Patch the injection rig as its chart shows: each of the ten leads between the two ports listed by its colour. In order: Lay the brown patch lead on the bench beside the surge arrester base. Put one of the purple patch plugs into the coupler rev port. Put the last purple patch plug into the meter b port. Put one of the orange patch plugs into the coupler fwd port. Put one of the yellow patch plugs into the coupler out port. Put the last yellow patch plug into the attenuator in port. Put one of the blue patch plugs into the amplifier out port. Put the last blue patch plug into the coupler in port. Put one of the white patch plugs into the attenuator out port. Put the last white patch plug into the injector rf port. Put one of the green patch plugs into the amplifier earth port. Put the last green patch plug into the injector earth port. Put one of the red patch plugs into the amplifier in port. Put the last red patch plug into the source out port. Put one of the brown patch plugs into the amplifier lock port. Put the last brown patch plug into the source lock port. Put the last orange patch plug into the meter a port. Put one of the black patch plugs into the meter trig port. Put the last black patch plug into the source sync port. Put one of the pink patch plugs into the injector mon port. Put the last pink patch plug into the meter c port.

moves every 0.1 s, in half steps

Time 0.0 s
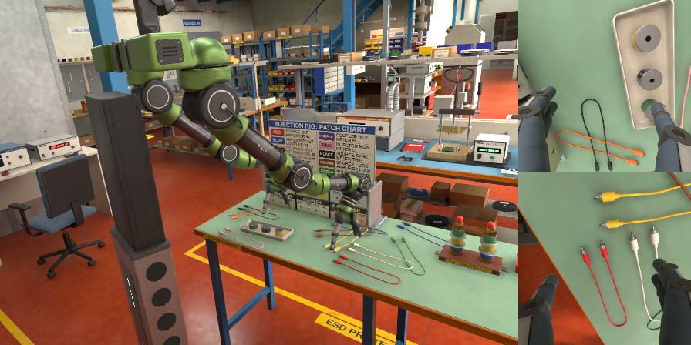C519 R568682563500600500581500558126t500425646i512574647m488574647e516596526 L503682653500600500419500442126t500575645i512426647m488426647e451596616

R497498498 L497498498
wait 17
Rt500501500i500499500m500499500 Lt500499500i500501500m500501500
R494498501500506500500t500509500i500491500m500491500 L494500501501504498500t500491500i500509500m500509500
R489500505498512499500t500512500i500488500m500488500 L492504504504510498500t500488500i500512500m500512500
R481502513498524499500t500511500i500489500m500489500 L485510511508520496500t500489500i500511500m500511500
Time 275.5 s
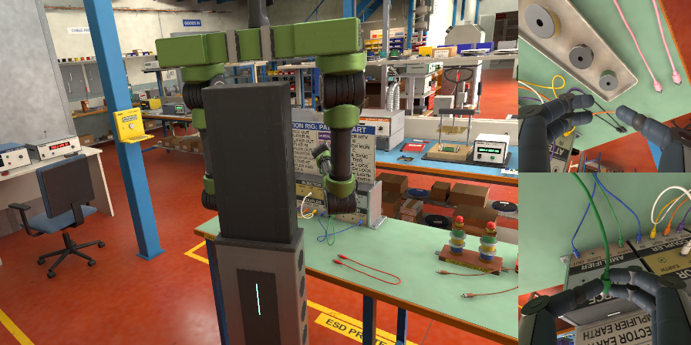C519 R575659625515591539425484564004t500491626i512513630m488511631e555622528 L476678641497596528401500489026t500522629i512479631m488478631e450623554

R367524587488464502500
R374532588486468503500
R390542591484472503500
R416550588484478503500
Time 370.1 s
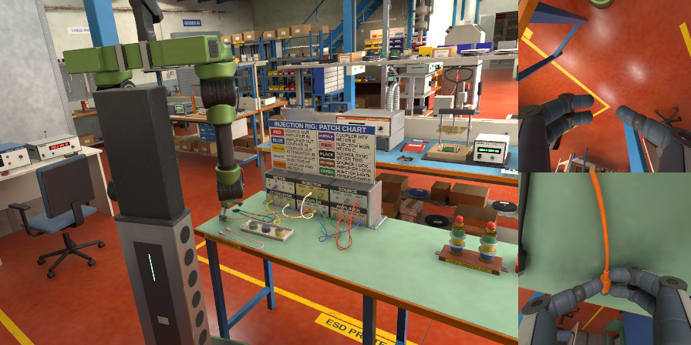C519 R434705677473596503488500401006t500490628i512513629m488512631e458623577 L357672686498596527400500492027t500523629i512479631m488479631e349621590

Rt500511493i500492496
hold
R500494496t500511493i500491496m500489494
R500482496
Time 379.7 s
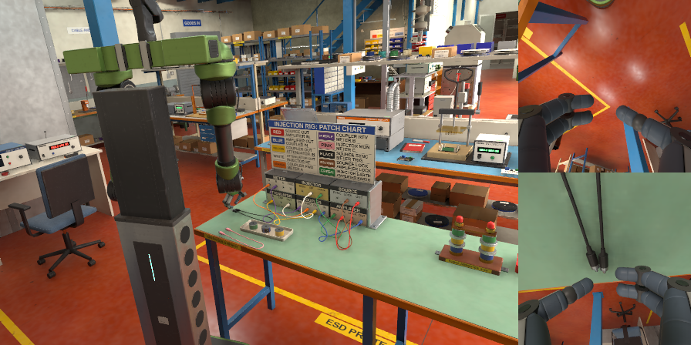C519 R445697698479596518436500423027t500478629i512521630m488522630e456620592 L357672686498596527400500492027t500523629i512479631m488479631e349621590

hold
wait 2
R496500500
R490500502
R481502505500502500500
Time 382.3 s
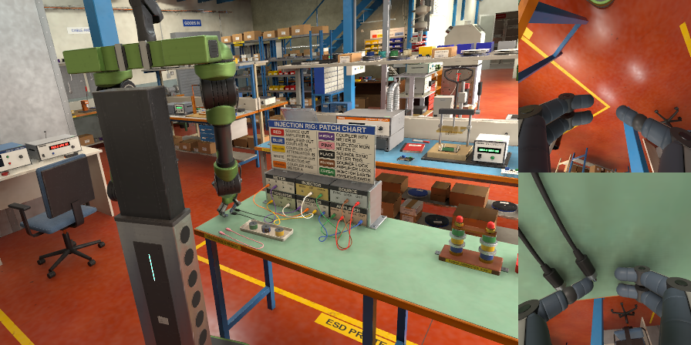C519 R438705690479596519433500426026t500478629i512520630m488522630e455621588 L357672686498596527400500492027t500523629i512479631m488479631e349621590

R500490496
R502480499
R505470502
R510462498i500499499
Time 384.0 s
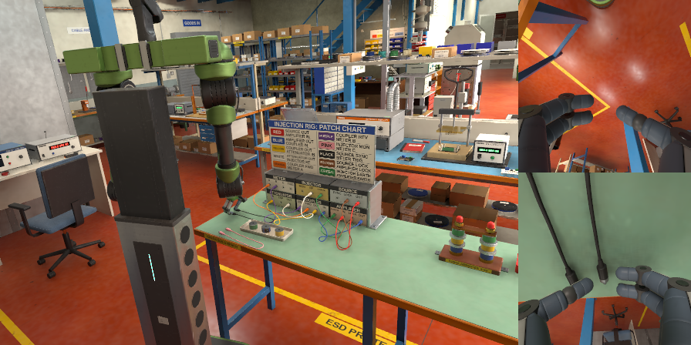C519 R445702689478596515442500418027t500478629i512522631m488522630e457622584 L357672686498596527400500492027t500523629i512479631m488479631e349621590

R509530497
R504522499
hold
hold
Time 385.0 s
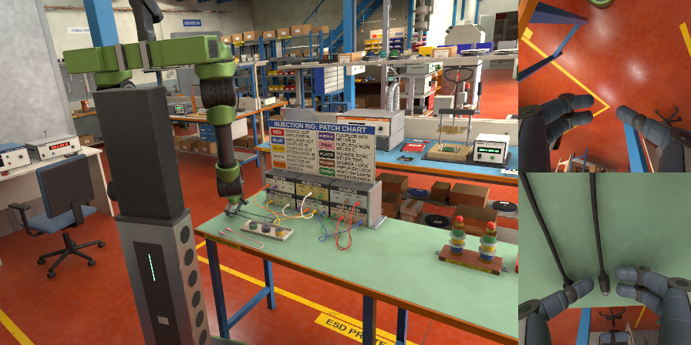C519 R446705688478596515444500417023t500480629i512520630m488520630e458622585 L357672686498596527400500492027t500523629i512479631m488479631e349621590

Rt500505500i500496501
Rt500505500i500496501m500495500
Rt500505500i500496501m500495500
Rt500505500i500496501m500495500
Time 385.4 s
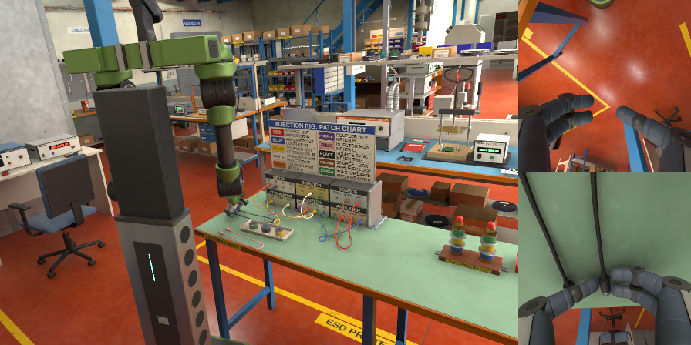C519 R446705688478596515444500417012t500486629i512515630m488514630e458622585 L357672686498596527400500492027t500523629i512479631m488479631e349621590

Rt500505500i500496501m500495500
Rt500505500i500496501m500495500
Rt500499500i500496501m500501500
R499502498t500504497i500498499m500496498
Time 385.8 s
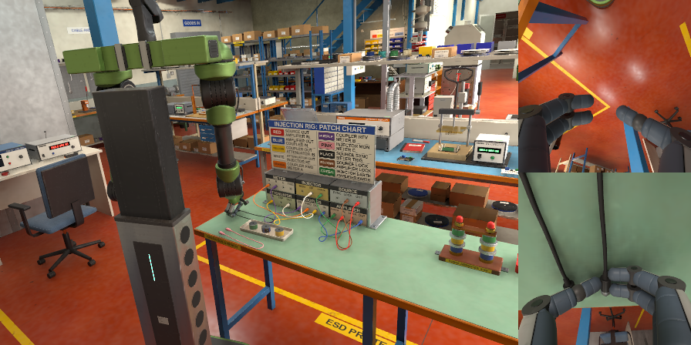C519 R446705688478596515444500417008t500487630i512512630m488513631e458622585 L357672686498596527400500492027t500523629i512479631m488479631e349621590

Rt500513490i500492495m500489493
Rt500521483i500486491m500483489
Rt500521482i500484490m500482488
Rt500519485
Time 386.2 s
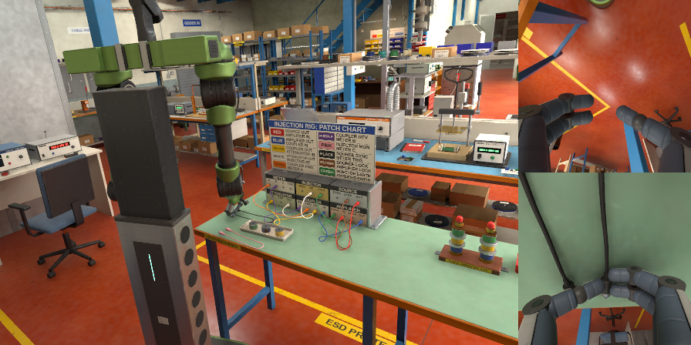C519 R446705688478596515444500417004t500492626i512512629m488513631e458622585 L357672686498596527400500492027t500523629i512479631m488479631e349621590

Rt500518487m500481488
hold
hold
hold
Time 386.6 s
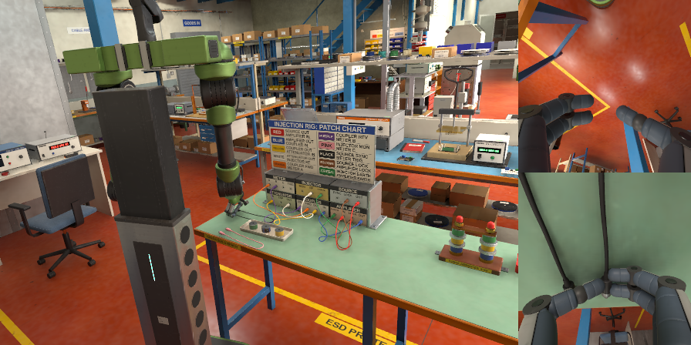C519 R446705688478596515444500417004t500492626i512512629m488513631e458622585 L357672686498596527400500492027t500523629i512479631m488479631e349621590

hold
hold
hold
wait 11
R499490498
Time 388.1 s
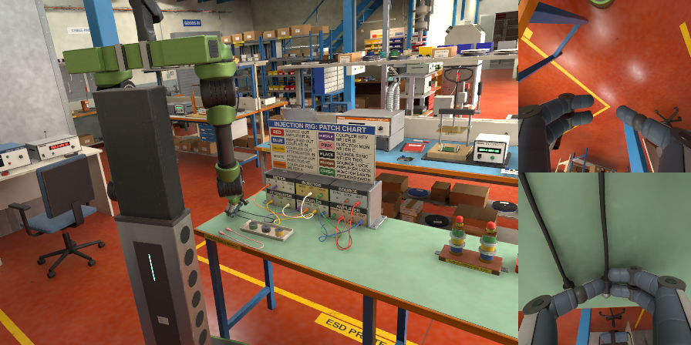C519 R446705688478596515444500417004t500492626i512512629m488513631e458622585 L357672686498596527400500492027t500523629i512479631m488479631e349621590

R499478498
R499456498t500516488i500485491m500482488
R497436497502502499500t500513491i500488493m500485490
R493412492501506502500t500512492i500489494m500486491
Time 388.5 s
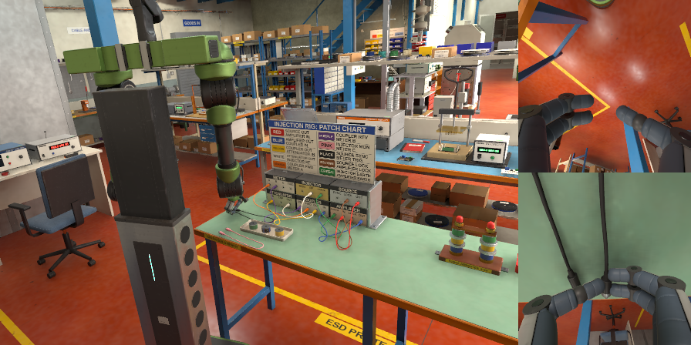C519 R446700689478596515444500417004t500492626i512512629m488513631e458622583 L357672686498596527400500492027t500523629i512479631m488479631e349621590

R486392486499512503500
R479372482498520505500
R474362476496528506500t500514490i500487492m500484490
R470354471496534506500t500516488i500485491m500483489
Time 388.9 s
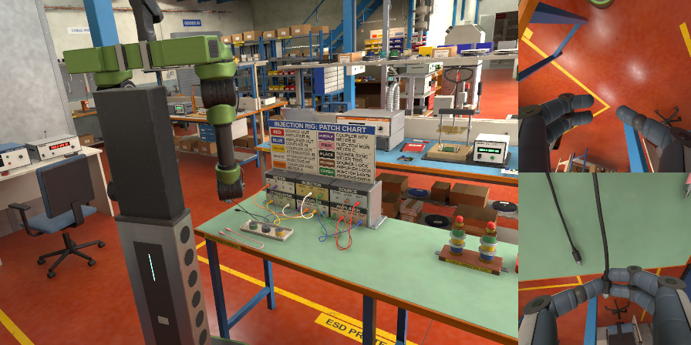C519 R443681686477596517436498423004t500492626i512512630m488513631e458623578 L357672686498596527400500492027t500523629i512479631m488479631e349621590

R470352464496540508500t500518487i500484490m500481488
R475352460496548508500
R488358455496556508500
R524382455495566508500
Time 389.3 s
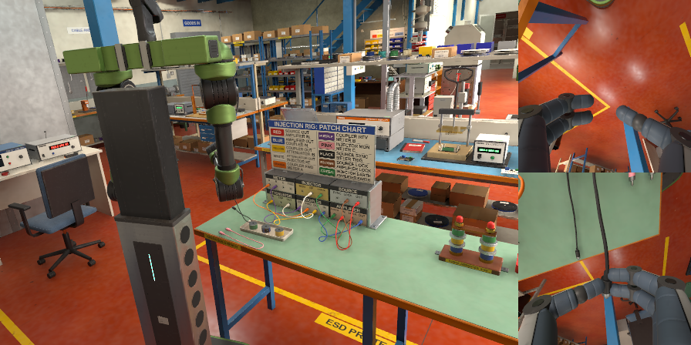C519 R439657681478595521419494441003t500492626i512512630m488513631e458623577 L357672686498596527400500492027t500523629i512479631m488479631e349621590

R567414456494572507500
R608456462493574505500
R635488467492572503500
R647512471492568503500
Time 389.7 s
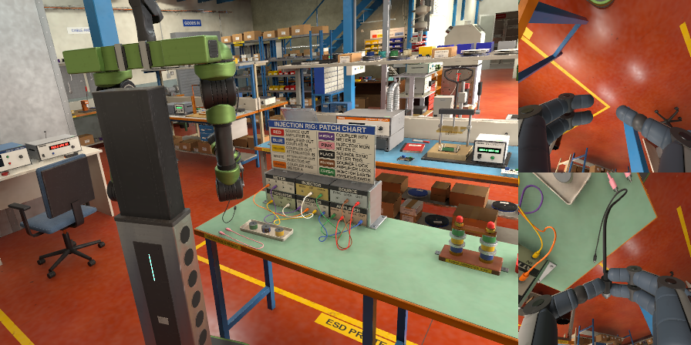C519 R452647675484595526403490478003t500492626i512512630m488513631e458623577 L357672686498596527400500492027t500523629i512479631m488479631e349621590

R650526474494562500500
R650534479494560500500
R649538481496558500500
R648542486496556500500
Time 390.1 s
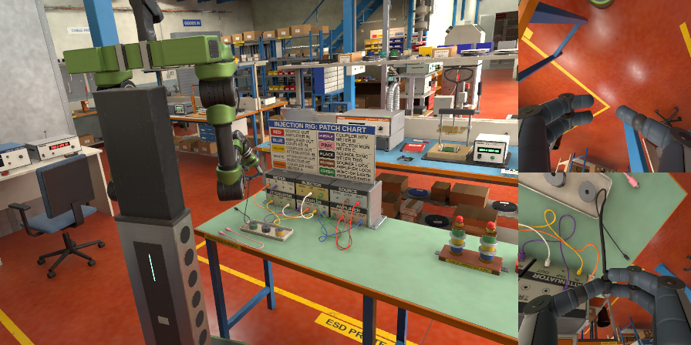C519 R477652671492596527401488512003t500492626i512512630m488513631e459623577 L357672686498596527400500492027t500523629i512479631m488479631e349621590

R648546490495554498500
R644554498495550498500
R640560504497546497500
R625566516497538499500
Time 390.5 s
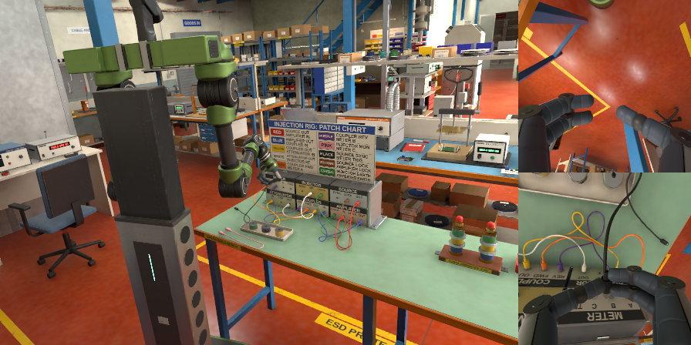C519 R500660671499597525409489540003t500492626i512512630m488513631e462622582 L357672686498596527400500492027t500523629i512479631m488479631e349621590

R608568526499530498500
R581566534499518498500
R558560536
R535546532
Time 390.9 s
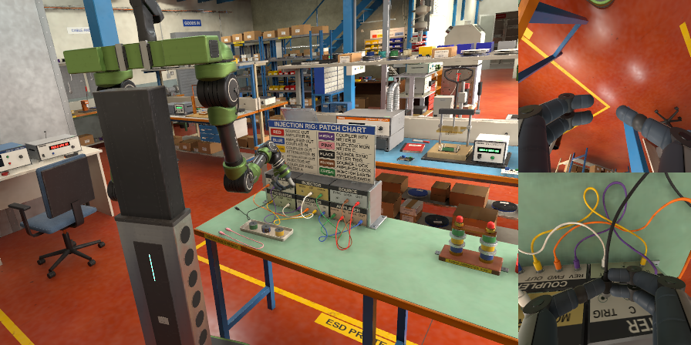C519 R516671676503597524415490552003t500492626i512512630m488513631e467620591 L358672686498596527400500492027t500523629i512479631m488479631e349621590

R520532525
R509516514
Rt500515489i500486492m500483489
Rt500512492i500488494m500485491
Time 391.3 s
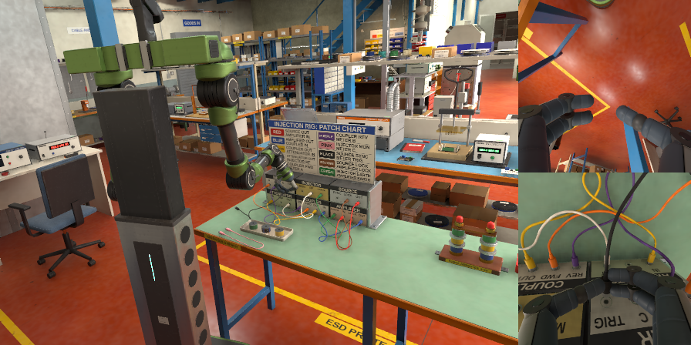C519 R519675679503597524415490552003t500492626i512512630m488513631e469619594 L358672686498596527400500492027t500523629i512479631m488479631e349621590

R500498500
hold
hold
hold
hold
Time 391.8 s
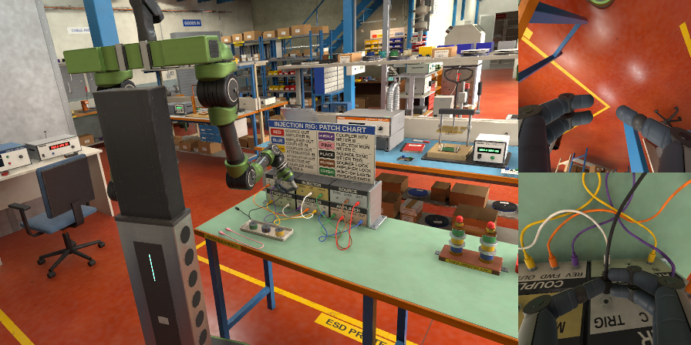C519 R519675679504597524415490552004t500492626i512512630m488513631e469619595 L358672686498596527400500492027t500523629i512479631m488479631e349621590

R497498499
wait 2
R501498502
R503500503
R505500507499498503500
R505500509
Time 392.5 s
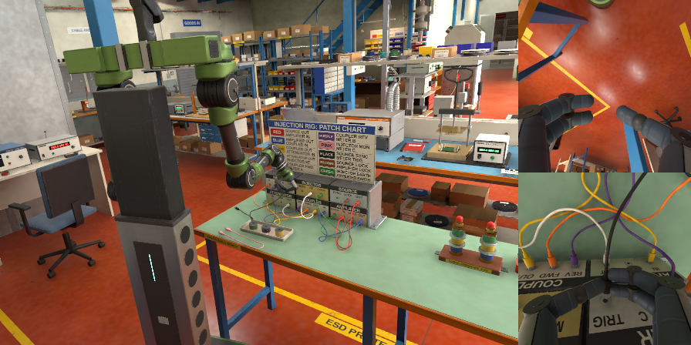C519 R519675680503597524415490552004t500492626i512512630m488513631e469619595 L358672686498596527400500492027t500523629i512479631m488479631e349621590

R508498510
R508498510
R510498509
R508498510
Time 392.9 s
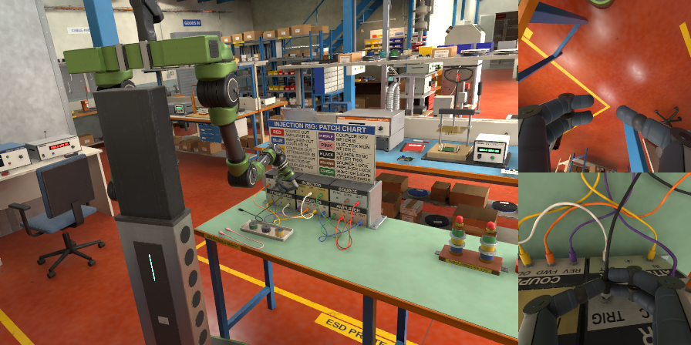C519 R520675682502597524415489551004t500492626i512512630m488513631e470618598 L358672686498596527400500492027t500523629i512479631m488479631e349621590

R509498512
R509496514t500514490i500486492m500484490
R509496512t500516488i500485491m500482489
Rt500518486i500483489m500481487
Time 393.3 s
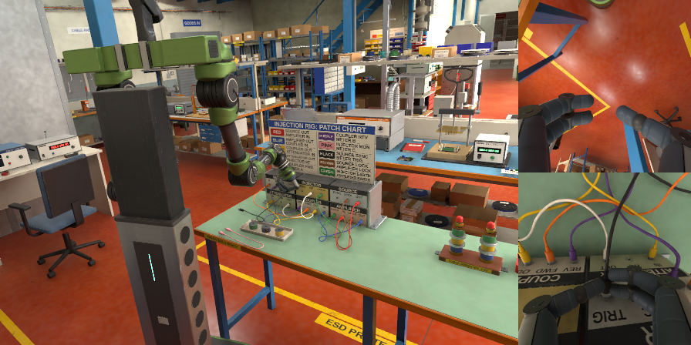C519 R521676682502597523415489551004t500492626i512512630m488513631e471618599 L357672686498596527400500492027t500523629i512479631m488479631e349621590

hold
hold
hold
R509494512
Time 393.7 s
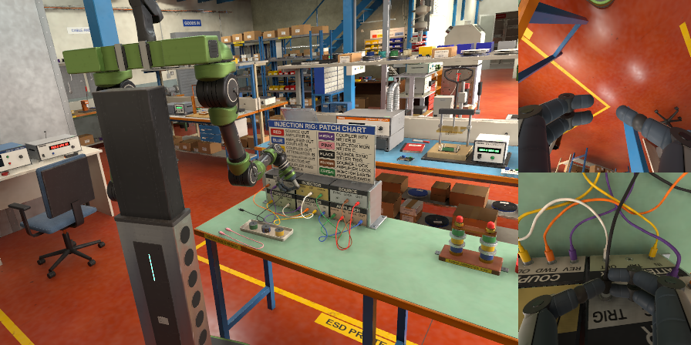C519 R521676683502597523415489551004t500492626i512512630m488513631e471618599 L357672686498596527400500492027t500523629i512479631m488479631e349621590

R513494519
R517494523
R518492525
hold
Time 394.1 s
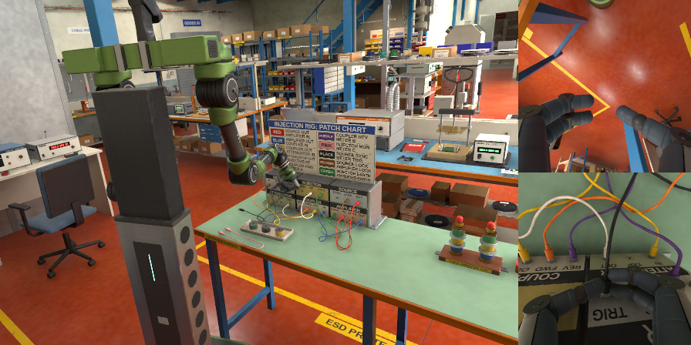C519 R522676683502597523415489551004t500492626i512512630m488513631e472617601 L357672685498596528400500492027t500523629i512479631m488479631e349621590

hold
R511494517
R505496509
R501496502
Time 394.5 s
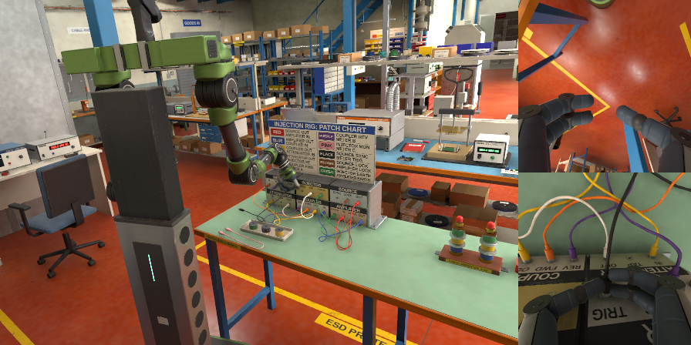C519 R522675683502597523415490551004t500492626i512512630m488513631e472617601 L357672685498596528400500492027t500523629i512479631m488479631e349621590

R497498497
R497498497
hold
hold
